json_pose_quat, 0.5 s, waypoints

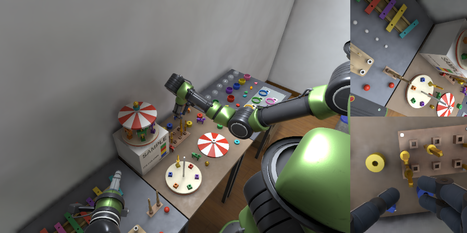R 669 -207 116, 0 7 -100, 0 100 7, 20, tips 0 -19 145, 12 18 146, -12 18 146. L 437 368 337, 52 -27 -81, 44 -73 52, 126, tips 0 75 145, 12 -74 147, -12 -74 147. Base. Camera 123 457 934, 48 -53 -70, -75 -67 0
{"right": {"position": [0.669, -0.207, 0.116], "rotation": [0.000, -0.002, 0.999, 0.036], "gripper": 0.020, "thumb": [0.000, -0.019, 0.145], "index": [0.012, 0.018, 0.146], "middle": [-0.012, 0.018, 0.146]}, "left": {"position": [0.437, 0.368, 0.337], "rotation": [0.220, 0.905, 0.293, 0.214], "gripper": 0.126, "thumb": [0.000, 0.075, 0.145], "index": [0.012, -0.074, 0.147], "middle": [-0.012, -0.074, 0.147]}, "base": [0.000, 0.000, 0.000]}

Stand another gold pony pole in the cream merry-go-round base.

{"right": {"position": [0.669, -0.206, 0.052], "rotation": [-0.001, -0.015, 0.999, 0.036], "middle": [-0.012, 0.019, 0.146]}, "left": {"position": [0.437, 0.367, 0.337]}}
